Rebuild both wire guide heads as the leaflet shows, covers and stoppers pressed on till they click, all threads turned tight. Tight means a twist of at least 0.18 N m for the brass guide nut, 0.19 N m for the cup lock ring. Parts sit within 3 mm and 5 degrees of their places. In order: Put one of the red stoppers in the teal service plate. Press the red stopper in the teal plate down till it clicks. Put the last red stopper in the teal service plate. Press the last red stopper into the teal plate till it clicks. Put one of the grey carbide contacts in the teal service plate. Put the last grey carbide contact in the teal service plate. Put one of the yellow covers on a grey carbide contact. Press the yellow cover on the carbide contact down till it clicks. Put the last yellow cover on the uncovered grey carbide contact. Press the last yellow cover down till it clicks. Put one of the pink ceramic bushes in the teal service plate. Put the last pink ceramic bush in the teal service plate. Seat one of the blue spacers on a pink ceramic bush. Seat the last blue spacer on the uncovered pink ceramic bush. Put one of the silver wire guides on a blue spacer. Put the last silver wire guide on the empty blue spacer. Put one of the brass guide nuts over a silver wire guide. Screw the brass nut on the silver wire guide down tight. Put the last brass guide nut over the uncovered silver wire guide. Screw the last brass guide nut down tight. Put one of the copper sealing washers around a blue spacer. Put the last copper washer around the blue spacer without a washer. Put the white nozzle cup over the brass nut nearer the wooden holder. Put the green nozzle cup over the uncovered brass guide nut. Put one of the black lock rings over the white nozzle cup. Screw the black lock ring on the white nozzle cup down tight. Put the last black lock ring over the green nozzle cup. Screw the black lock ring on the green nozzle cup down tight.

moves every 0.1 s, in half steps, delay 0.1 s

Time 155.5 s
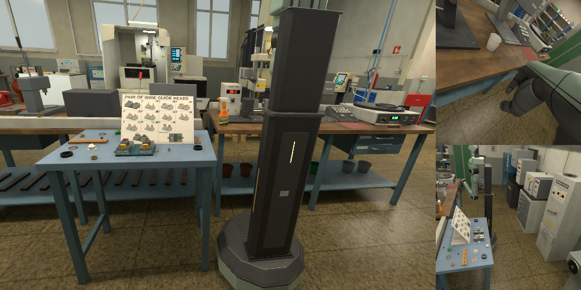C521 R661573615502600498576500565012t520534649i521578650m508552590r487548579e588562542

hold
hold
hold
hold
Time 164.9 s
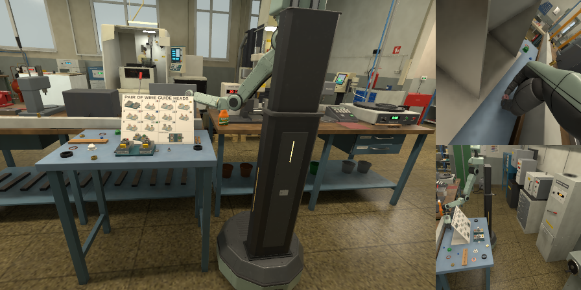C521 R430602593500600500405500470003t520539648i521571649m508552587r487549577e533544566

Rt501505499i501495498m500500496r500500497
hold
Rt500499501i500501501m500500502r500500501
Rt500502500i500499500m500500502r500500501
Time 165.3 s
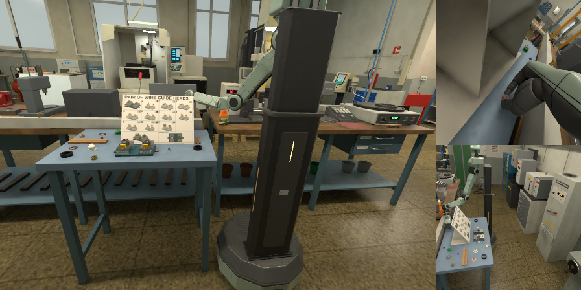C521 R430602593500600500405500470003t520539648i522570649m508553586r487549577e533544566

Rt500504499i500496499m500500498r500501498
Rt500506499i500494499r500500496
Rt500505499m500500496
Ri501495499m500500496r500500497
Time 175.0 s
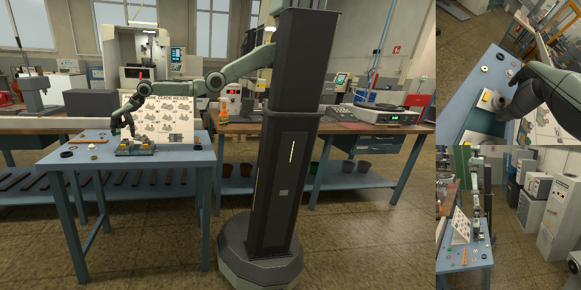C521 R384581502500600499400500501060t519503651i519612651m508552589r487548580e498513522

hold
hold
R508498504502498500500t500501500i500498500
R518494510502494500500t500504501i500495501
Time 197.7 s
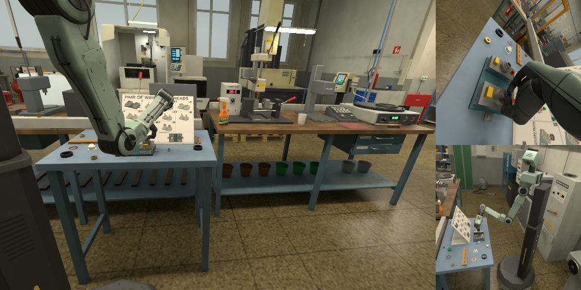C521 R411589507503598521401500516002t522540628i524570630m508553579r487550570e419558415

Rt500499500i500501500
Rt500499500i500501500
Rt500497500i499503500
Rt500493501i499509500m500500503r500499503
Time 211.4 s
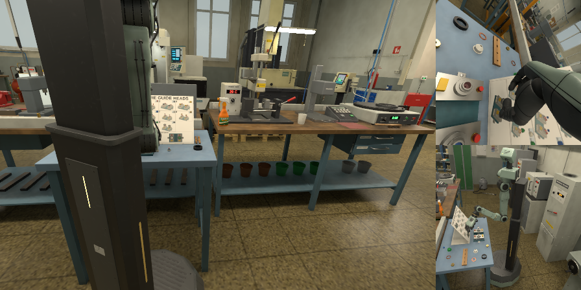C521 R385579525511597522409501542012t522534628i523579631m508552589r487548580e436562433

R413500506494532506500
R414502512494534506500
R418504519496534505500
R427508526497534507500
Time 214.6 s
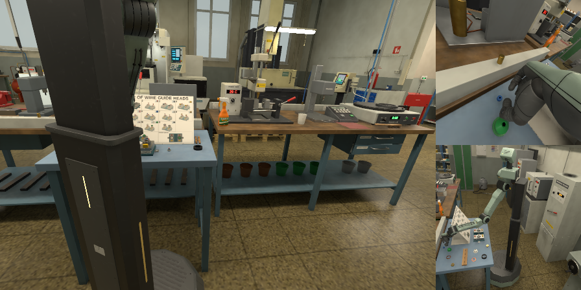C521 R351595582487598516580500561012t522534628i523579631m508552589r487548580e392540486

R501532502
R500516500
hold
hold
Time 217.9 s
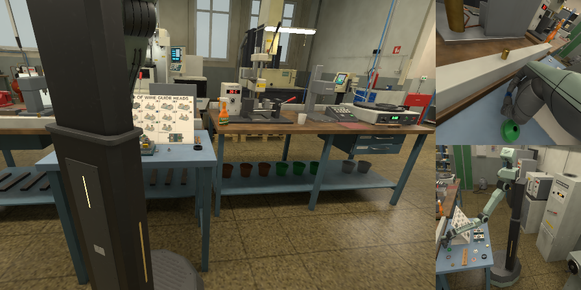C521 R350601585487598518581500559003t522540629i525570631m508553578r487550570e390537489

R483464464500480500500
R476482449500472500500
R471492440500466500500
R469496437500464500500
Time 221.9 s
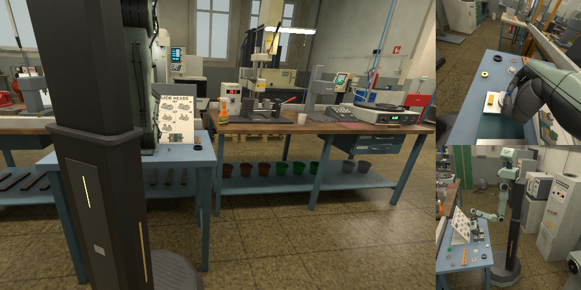C521 R384588501494594466401500516003t522540629i525570631m508553578r487550570e433562441

hold
R502502499
hold
R502504499
R502504499
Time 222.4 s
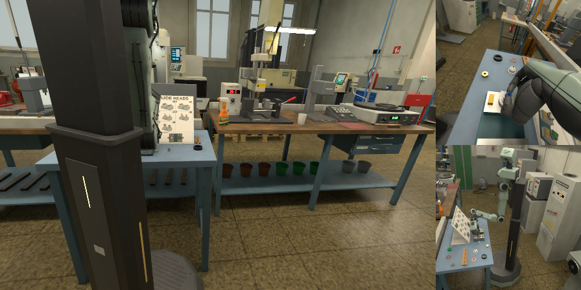C521 R384588501495594466401500516003t522540629i525570631m508553578r487550570e433562441

R503504501
R501502502
R499502503
R500502504503500501500
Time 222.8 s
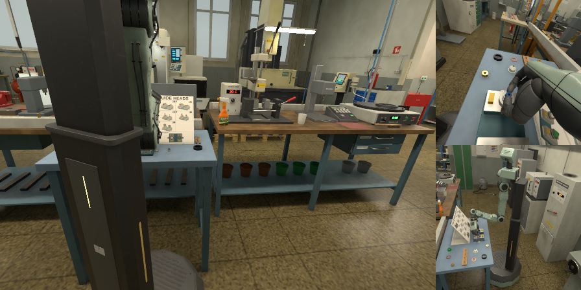C521 R384589501495594466401500516003t522540629i525570631m508553578r487550570e433562440

R501502502507500500500
R499500498513500499500
R500500496517500497500
R500502496517500497500
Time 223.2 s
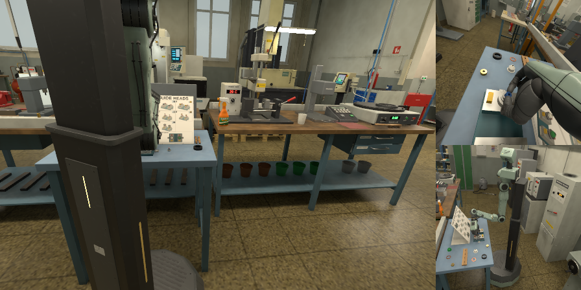C521 R384590502495596473401500516002t522540629i525570631m508553578r487550570e434562438

R501502497511500498500
hold
hold
Rt501502499i500498499
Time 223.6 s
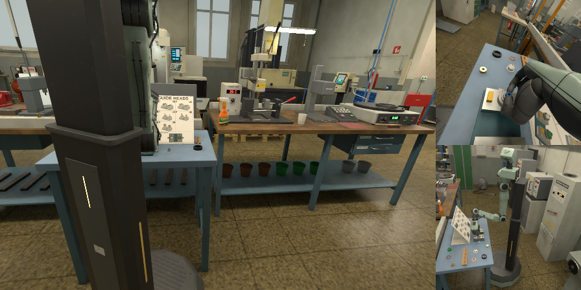C521 R384590502496598479401500516002t522540628i525570631m508553578r487550570e434562435

Rt499500500i500499500
Rt500499500i500501500
hold
Rt500498500i500501500
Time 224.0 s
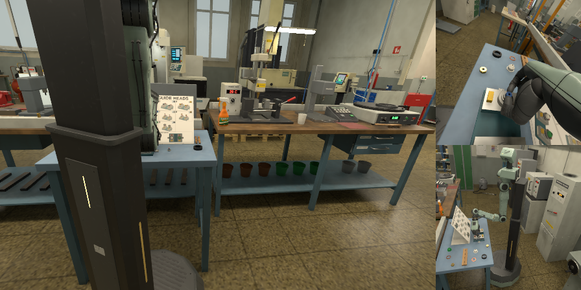C521 R384590502496598479401500516004t522539628i524571631m508553578r487550570e434562435

Rt500498500i500501500
Rt500494500i499506500m500500501r500500501
Ri499509500m500499506r500499505
Rt500497500i498509499m500499508r500499507
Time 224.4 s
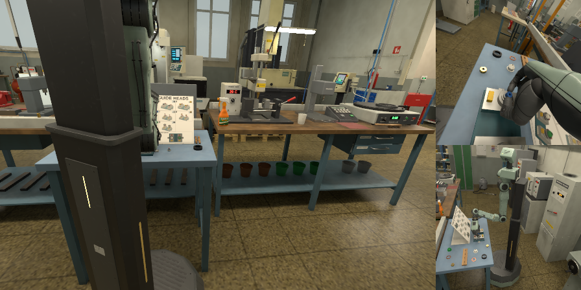C521 R384590502496598479401500516009t522535628i524574631m508553579r487550570e435562435

Ri499504500m500500507r500499506
Ri500499500m500500505r500499505
Rm500500504
hold
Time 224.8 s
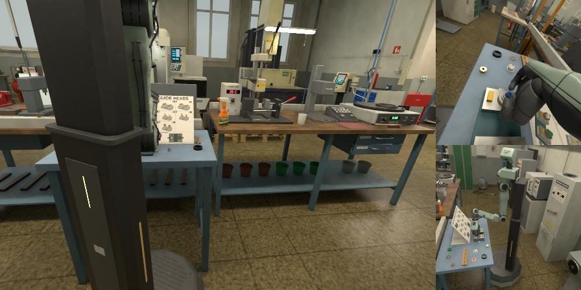C521 R384590502496598479401500516013t522534628i523580631m508553587r487549577e435562434

Rr500500501
hold
Rt500503500i500497500
Rt500504500i500495500
hold
Rt500503500i501495500
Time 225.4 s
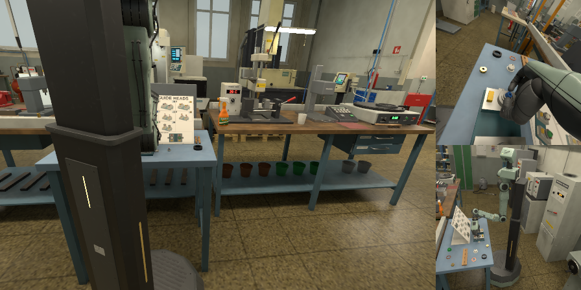C521 R384590502496598479401500516009t522536628i523576631m508552589r487548579e435562434

Ri501495500
Ri500499500
Rt500502500i500500499
Rt500503500
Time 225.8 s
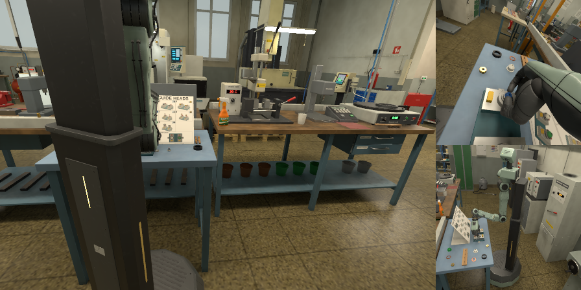C521 R384590502496598479401500516004t522539628i524573631m508552589r487548579e434562435

Rt500503501i500501500
Rt500503500
Rt500499500i500498500
Rt500501499i500496498m500500497r500500497
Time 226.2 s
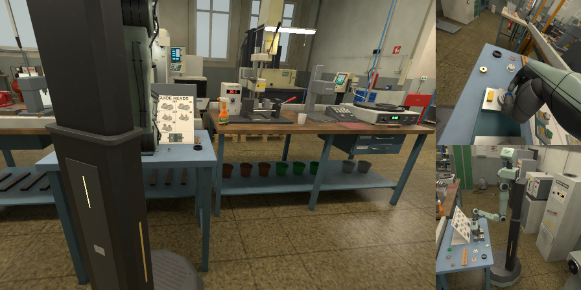C521 R384590502496598479401500516002t522542628i524574631m508552589r487548579e435562435

Rm500499496r500500496
Rt500502499i500496498
Rm500500496r500500497
Rt500501500i500498500m500500496r500500497
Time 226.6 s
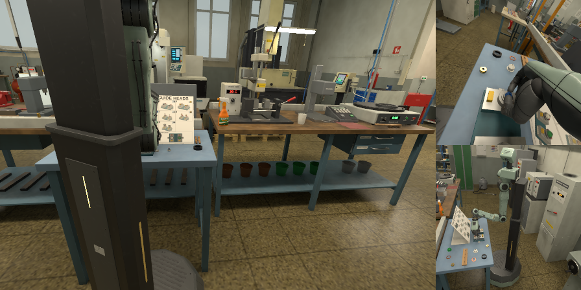C521 R384590502496598479401500516001t522542628i524572630m508552586r487548576e435562434

Ri500499500r500501497
R500498500m500501498
R500496500
R500492500i500498499m500501500
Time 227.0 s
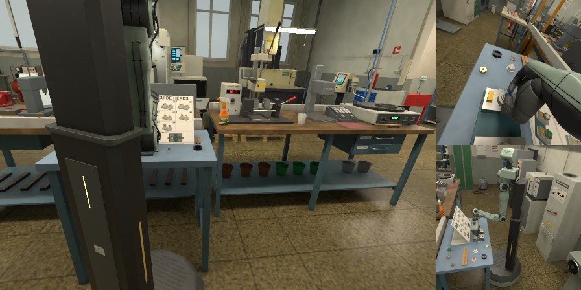C521 R384590502496598479401500516002t522541628i524572630m508552581r487549572e434562435

R500492500
R500494500
hold
hold
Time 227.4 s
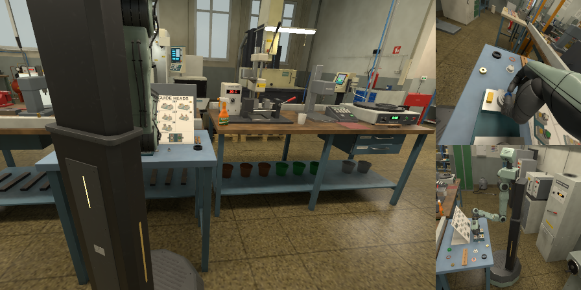C521 R384588502496598479401500516002t522541628i524572630m508553582r487549572e434562435

hold
R500500500502498499500
R498500501504494500500
R498498501504492500500
R500498500506490499500
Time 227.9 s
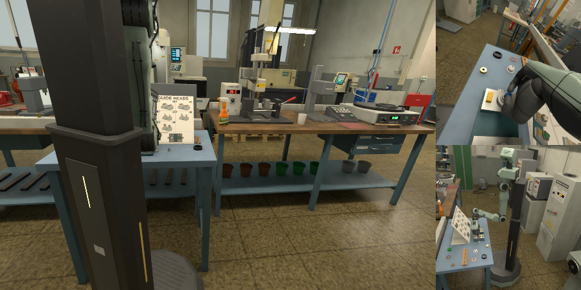C521 R384588502497598480401500514002t522541628i524572630m508553582r487549572e434562435

R500500500506488499500
R499500498506488499500
R499498498507488500500
R500498500505488501500
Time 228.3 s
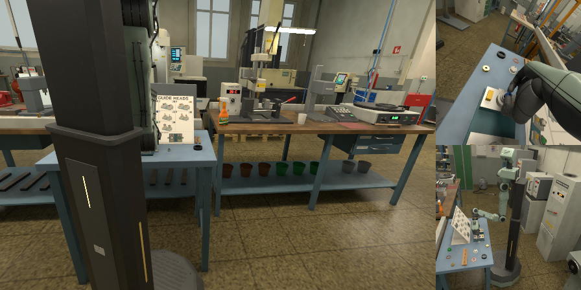C521 R384588502500599485400500504002t522541628i524572630m508553582r487549572e434562436

R500500500505488501500
R500500500507488500500
R499498498506488499500
R499498498504490500500
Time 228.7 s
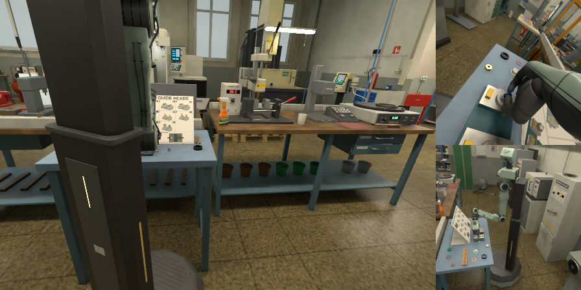C521 R384588502500599490400500496002t522541628i524572630m508553582r487549572e434562437

R499500498505490501500
R500500500507488500500
R500500500505490501500
R500498500503494501500
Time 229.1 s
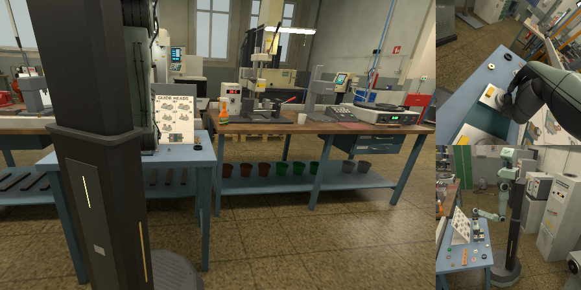C521 R384588502501600495401500486002t522541628i524572630m508553582r487549572e434562437

hold
R500500500
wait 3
R502502499
R503502498
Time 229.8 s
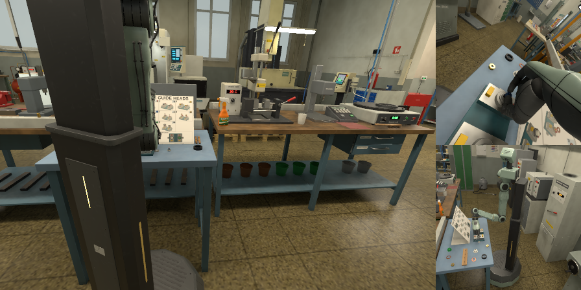C521 R384588502501600496401500485002t522541628i524572630m508553582r487549572e434562437

R503502498
R502502499
R500504500
R498504501502498499500
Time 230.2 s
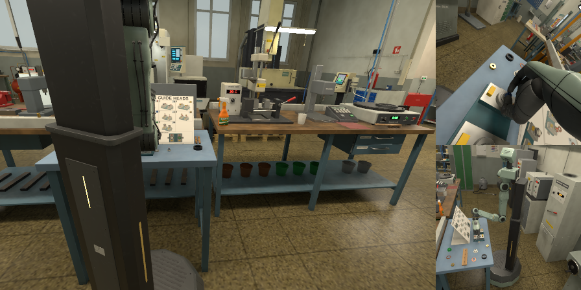C521 R384588502501600496401500485002t522541628i524572630m508553582r487549572e434562437

R498504501
R497502502501500502500
R498500501508500502500
R501500497515500502500
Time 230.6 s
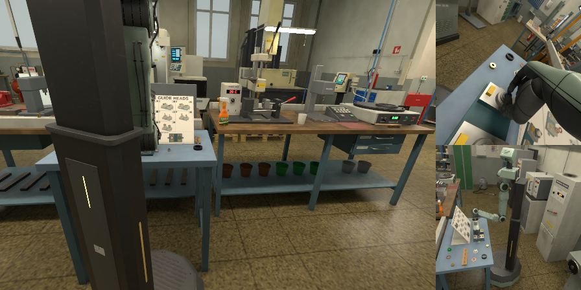C521 R384589502501600496401500484002t522541628i524572630m508553582r487549572e434562436

R500502496518500503500
R500502496518500503500
R501502497514500503500
R503502498508500502500
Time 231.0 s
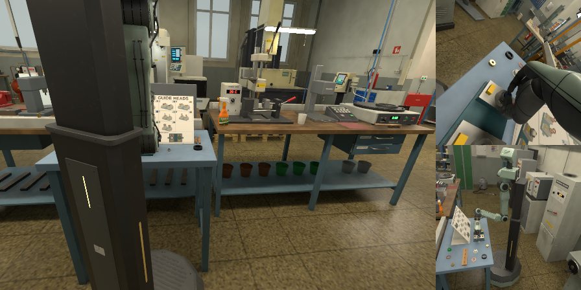C521 R384589502498599510401500484002t522541628i524572630m508553582r487549572e436562430

hold
hold
hold
R500500500i500499500
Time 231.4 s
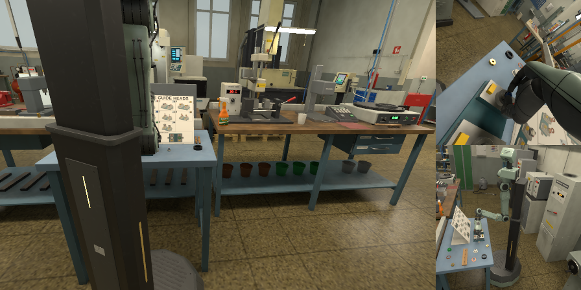C521 R384590502498599513401500484002t522541628i524572630m508553582r487549572e437562427

Rt500501500i500500501
Rt500499500i500501500
hold
Rt500498500i500501499
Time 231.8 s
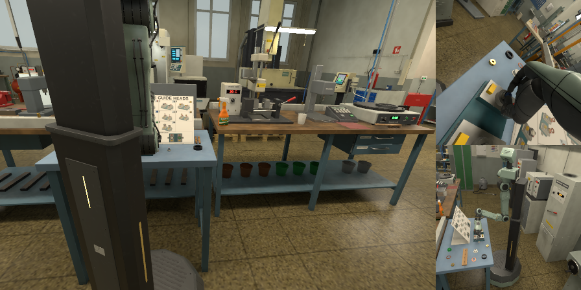C521 R384590502498599513401500484003t522541629i524573631m508553582r487549572e437562427

Rt500498500i500502500
Rt500495500i499505500
Rt500495500m500500504r500499504
Rm500499506r500499505
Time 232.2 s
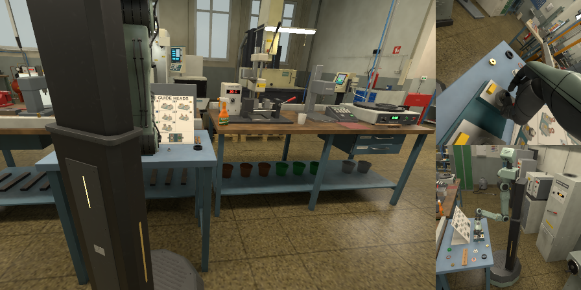C521 R384590502498599513401500484008t522537628i523576630m508553582r487549572e437562427

Rm500500506r500499505
Ri500501500r500500503
Rm500500502r500500502
hold
Rr500500501
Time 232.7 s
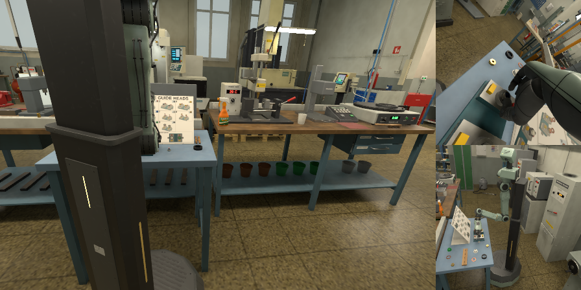C521 R384590502498599513401500484012t522535628i523579630m508552589r487548579e437562427

hold
R500496500
R500490500
R500478500
R500466500
R500466500
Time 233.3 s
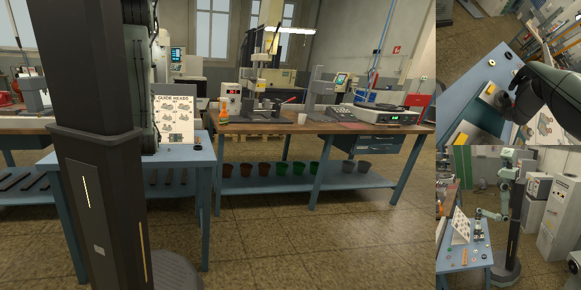C521 R384587502498599513401500484012t522535628i523579630m508552589r487548579e437562428

R500474500
R500484500
hold
hold
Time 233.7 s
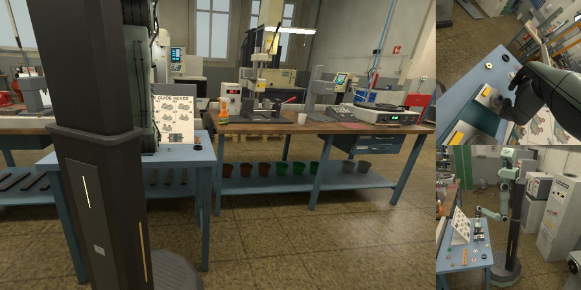C521 R384581502498599513401500484012t522535628i523579630m508552589r487548579e436562431

hold
Rt500499502i499501503
Rt501492509i498510512
Rt501476519i497528519
Rt499464518i497537514
Rt499467510i499532505
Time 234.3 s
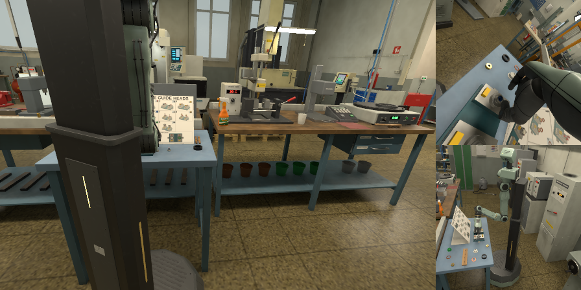C521 R384581502498599513401500484028t523525639i521592644m508552589r487548579e436562431

Rt497478500i500515499
Rt498488498i501507499
Ri500503499
hold
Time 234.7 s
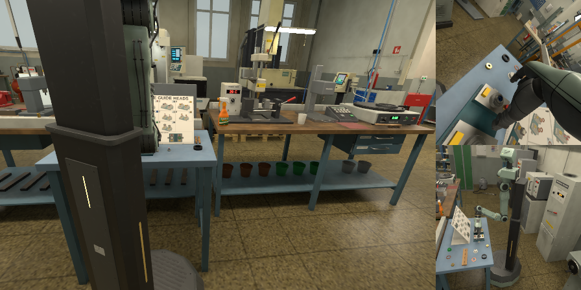C521 R384581502498599513401500484078t520490648i520623649m508552589r487548579e436562431

hold
hold
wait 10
R509500504502502499500t500506501i500492502
R524498509503504501500t500509501i500488502
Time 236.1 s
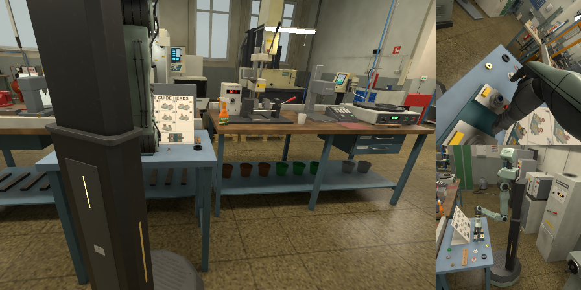C521 R384581502498599513401500484082t520487648i520625648m508552589r487548579e436562431

R545496517503508501500t500512501i500487502
R566496523505514501500t500511500i500489500
R583496529507516500500t500511500i500489500
R592496533508518498500t500510500i500490500
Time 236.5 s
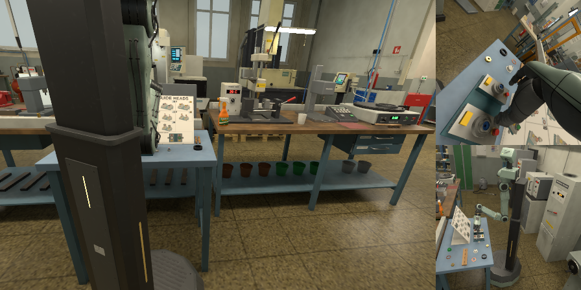C521 R396580506497599516400499492059t520502649i520608650m508552589r487548579e435562429

R596496535508520498500t500511500i500490500
R599496536508520498500t500511500i500490500
R600496538509520495500t500510500i500489500
R601496540509520495500t500510500i500489500
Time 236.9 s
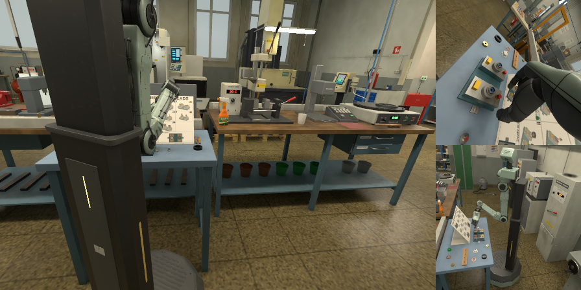C521 R417579514500597522400498507040t520515649i520595650m508552589r487548579e432562429

R600494538509520495500t499510500i500489500
R600494538507518496500t500510500i501489500
R601496540507518496500t500510500i501489500
R601496540507518496500t500510500i500494500
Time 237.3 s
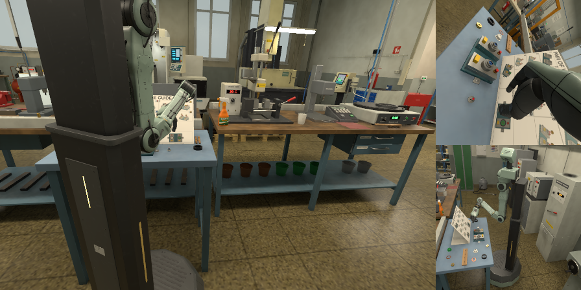C521 R439578523504596528402498521021t519527649i520581650m508552589r487548579e433562437

R599496541506516494500t500500499
R600498542504514495500t500504499i501493499m500500499r500500499
R600498542504514495500t500502500i500498500m499500500r500500501
R599498543504514495500
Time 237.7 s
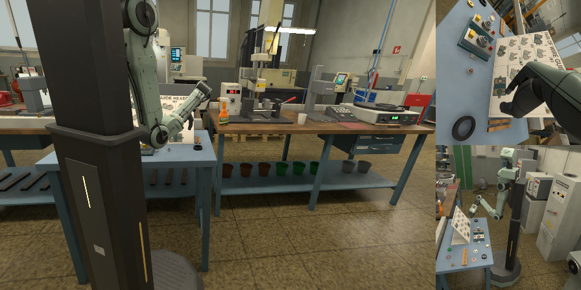C521 R459577531509595531405499531013t519532648i521576650m508552589r487548579e440562447

R599498543505514497500t500503500m500500501r500500501
R597498544505512497500i500498499r500500499
R582504558504508495500t500503500i500501500r500500499
R563510574504502495500i500501500
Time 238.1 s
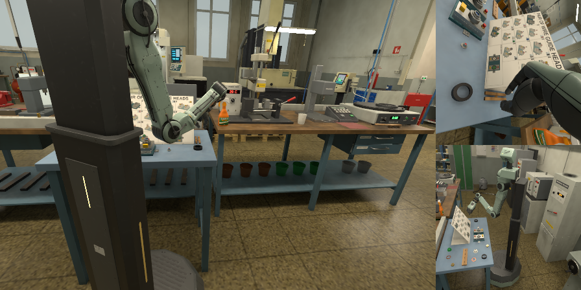C521 R483577542513593533408499540008t520536648i521573650m508552590r487548580e451559457

R535518589501492497500
R511524599501486497500
R497526603501484497500
R491526601502482499500
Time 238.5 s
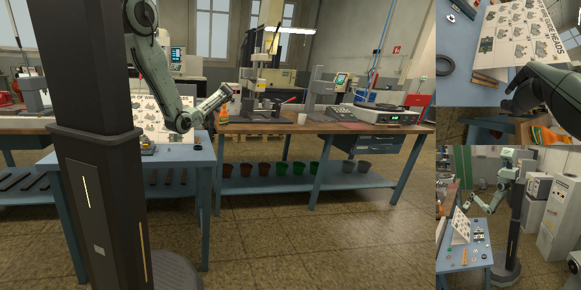C521 R490582562512593534406500534007t520538649i521575650m508552590r487548579e461553470

R483524599502480499500
R471524595502478499500
R451522586503474498500
R431518575504468500500
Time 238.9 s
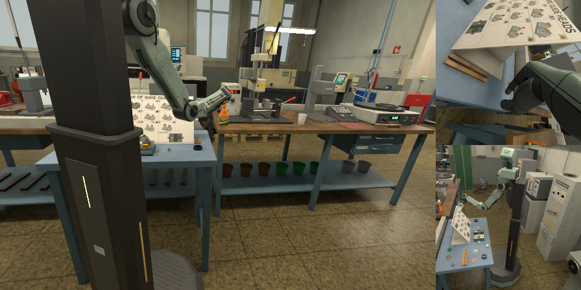C521 R485588583506593536402500518007t520538649i521575650m508552590r487548579e466543487

R418516566506468499500
R413514562506468499500
R422516552504470500500
R437516543504476500500
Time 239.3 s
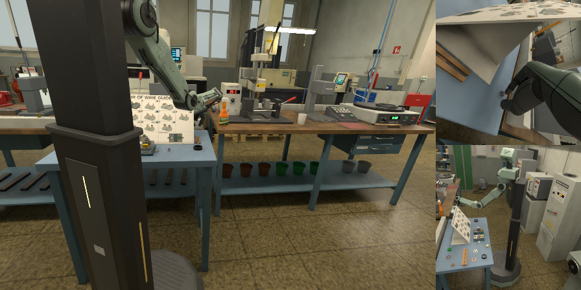C521 R467591597498592539400500494007t520538649i521575650m508552590r487548579e464534502

R461520524503486501500
R483522510
R497516502
R499506498
